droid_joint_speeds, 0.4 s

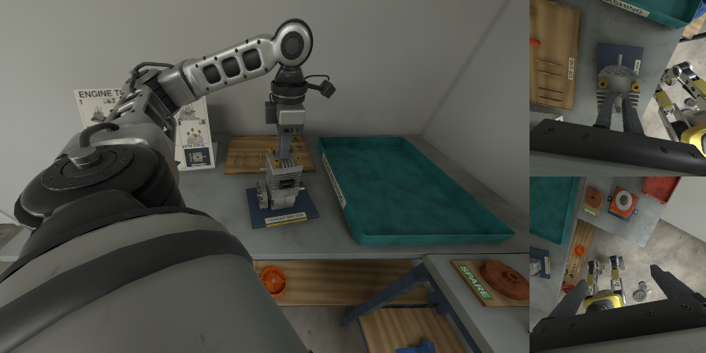R joints 157 40 -118 94 -41 107 -132, 346 -208 421, 0 0 -100, 0 -100 0, 110. L joints 88 76 -68 121 100 -107 12, 343 326 203, 0 0 -100, -55 -84 0, 18. Torso joints 364. Base. Head 53 42. Camera 91 67 444, 45 59 -67, 80 -60 0

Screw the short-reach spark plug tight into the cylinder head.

[0.04, -0.02, -0.04, -0.01, 0.03, -0.01, -0.02, 0.00, 0.08, 0.01, -0.07, 0.01, 0.01, 0.01, -1.95, 0.93, -0.005, 0.000, 0.000, 0.000, 0.00, 0.00]
